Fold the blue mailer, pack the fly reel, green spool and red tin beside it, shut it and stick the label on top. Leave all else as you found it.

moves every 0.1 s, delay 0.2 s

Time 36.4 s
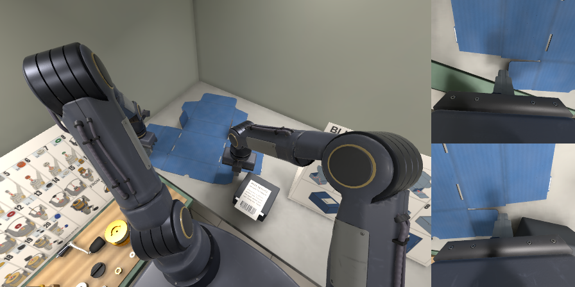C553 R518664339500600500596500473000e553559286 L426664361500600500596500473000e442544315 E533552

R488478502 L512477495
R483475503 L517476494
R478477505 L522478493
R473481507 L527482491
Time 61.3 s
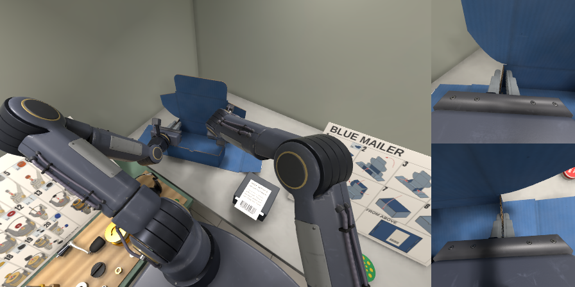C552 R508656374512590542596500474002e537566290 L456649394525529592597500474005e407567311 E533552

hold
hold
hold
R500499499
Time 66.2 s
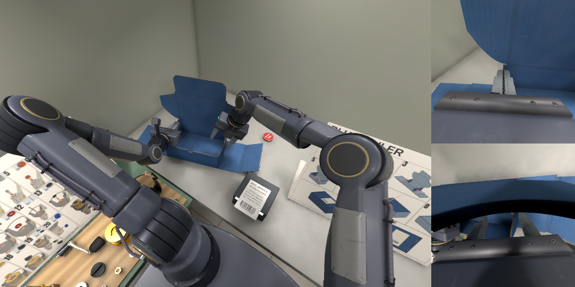C552 R502647367464593509589537475065e561572295 L455649393524530592597500474002e407566311 E533552

R501515505511501485500
R501514506512502484500
R502512507511503484500
R502511506511503484479
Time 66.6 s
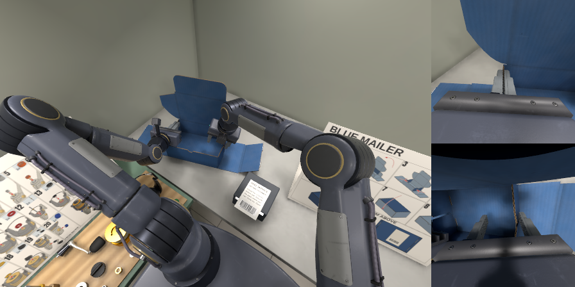C552 R499655369481596522595524478065e552571295 L455649393524530592597500474002e408566311 E533552

R502510506511504484500
R503508506510505485460
R507505503507503490460
R511502499503501495460
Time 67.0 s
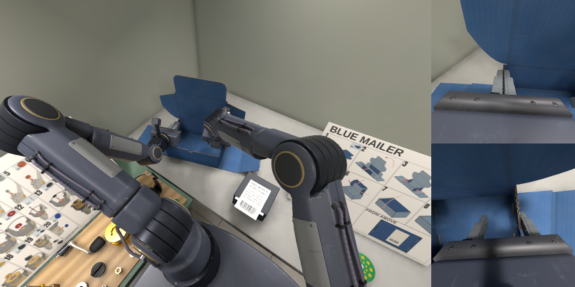C552 R500660373504593537597505475065e537569292 L455649393524530592597500474002e408566311 E533552

R513500497501501499460
R511500496500500500468
R510500497
R507501497
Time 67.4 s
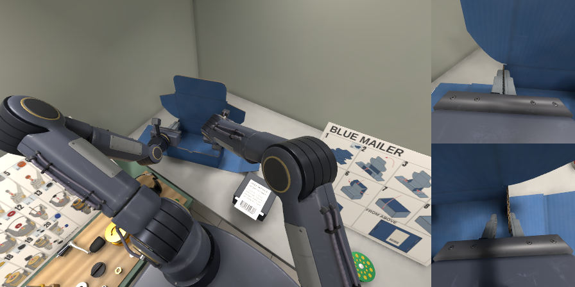C552 R504661373511590541596500473024e532568290 L455649393524530592597500474002e408566311 E533552

R504500498
hold
hold
R501500499500500500495
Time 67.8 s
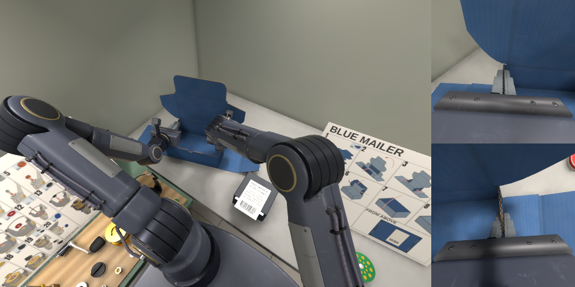C552 R507661372511591541597500474005e534567290 L455649393524530592597500474002e408566311 E533552

hold
hold
hold
hold
hold
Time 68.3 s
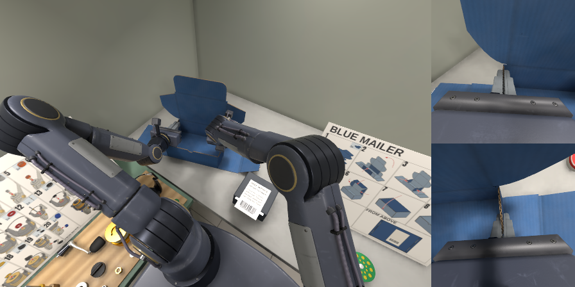C552 R507661372511591541597500474002e534567290 L455649393525530592597500474002e408566311 E533552

R501499500500501500518
hold
hold
hold
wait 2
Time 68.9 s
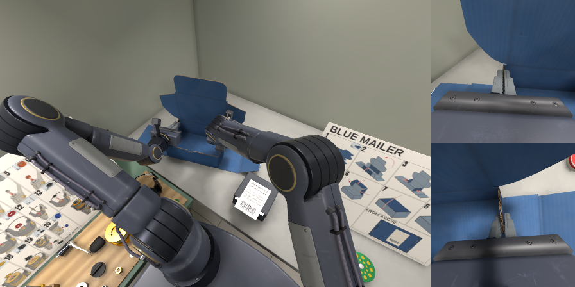C552 R507661372511591541596500474013e534567290 L455649393525530592597500474002e408566311 E533552

R499495497
R498487494
R497475489
R498462484499500501500
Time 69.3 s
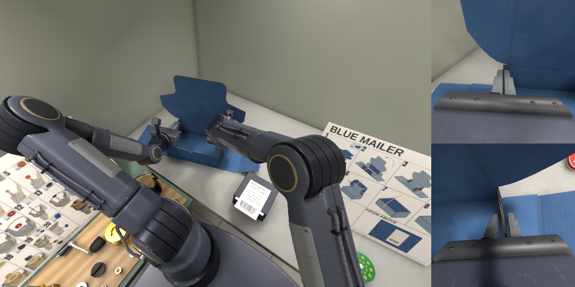C552 R507660371511591541596500473020e534567290 L455649393525530592597500474002e408566311 E533552

R505457481496499503480
R518462481492499506500
R533472482488498510500
R546483484485498513500
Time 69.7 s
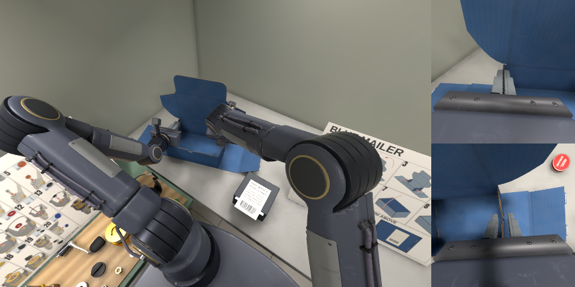C552 R508645365508592538597502474020e538558284 L455649393525530592597500474002e408566311 E533552

R553495485484498512500e560504501
R556505485486499509500
R555513484488499506500
R553520483490500504500
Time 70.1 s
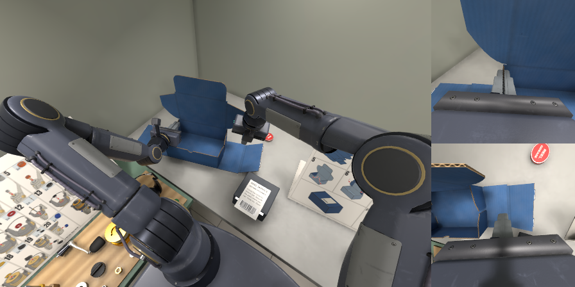C552 R527639359492598518596512475000e560554282 L455649393525530592597500474002e407566311 E533552

R543528487493500502500
R531536490495500501500
R516536494
R507529497
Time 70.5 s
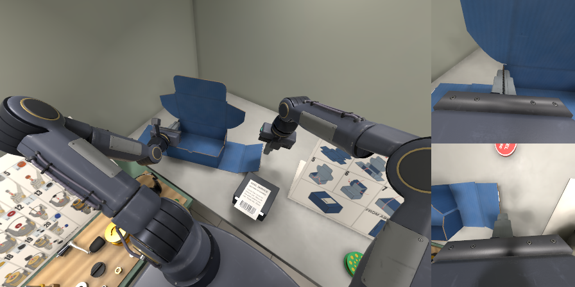C552 R547649353487599506595514474000e576558282 L455649393525530592597500474002e407566311 E533552

R501522499
R498519500
R490514503501500504500
R478506506503500511500
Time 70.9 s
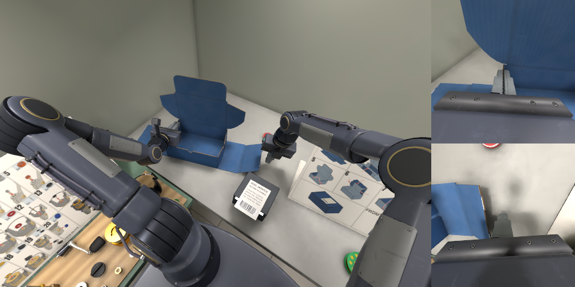C552 R550660352487599504595514474000e578563285 L455649393525530592597501474002e407566311 E533552

R475498507504500514500
R480490505504500512500
R484487503503500507500
R484489504501500504500
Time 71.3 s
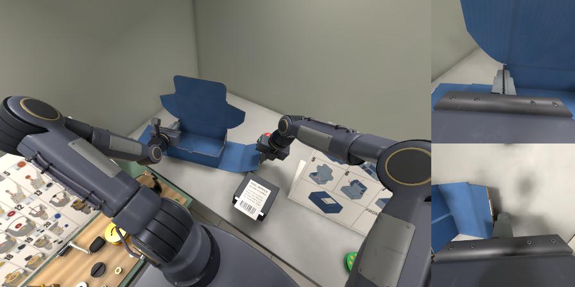C552 R541663355473596507592528474000e581567287 L455649393525530592597500474002e407566311 E533552

R481494505500500502500
R480500505
R481501504
R486499503
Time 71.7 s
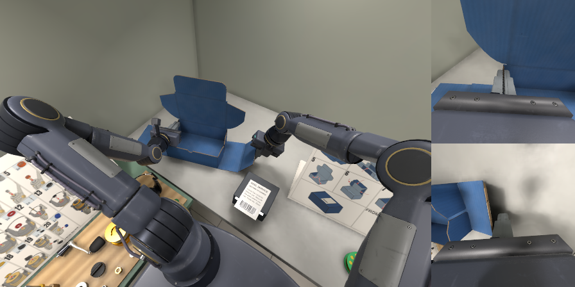C552 R534659357468594509591534475000e581567287 L455649393525530592597501474002e407566311 E533552

R491492502
R491481502
R488472503
R483468504e492492497
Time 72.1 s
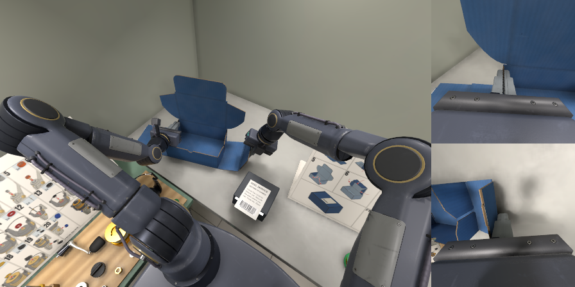C552 R529659358468594509591534475000e577567289 L455649393525530592597501474002e407566311 E533552

R477468506
R471469508501500501500
R474477506
R487489502
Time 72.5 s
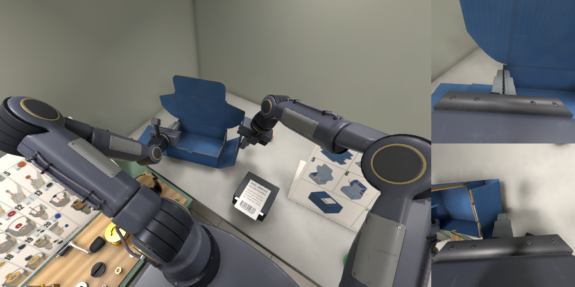C552 R523647360468594509591533475000e573564288 L455649393525530592597500474002e407566311 E533552

hold
hold
hold
hold
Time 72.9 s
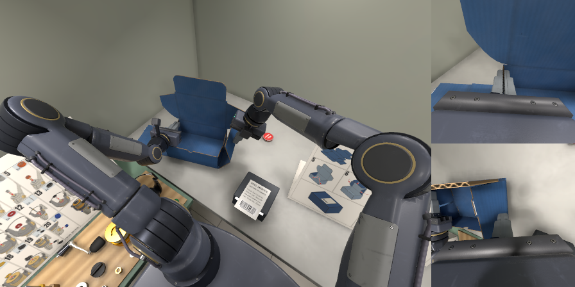C552 R516641362467594510590534475000e568563289 L455649393525530592597501474002e407566311 E533552

R498498503500500500534
R496497506500501500540
R494497506500501500540
R493498504500500500540
R489499503500500500540
